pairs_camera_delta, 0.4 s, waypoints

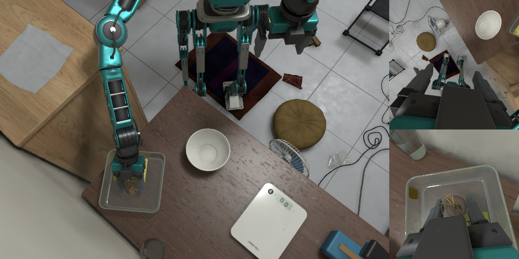R -210 196 977, -3 83 55, -100 -5 2, 54. L 208 -200 726, 0 34 94, -100 8 -3, 94. Camera 1024, 0 -34 -94

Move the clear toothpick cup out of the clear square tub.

R: position x=+2 y=-9 z=-19 grip=-5
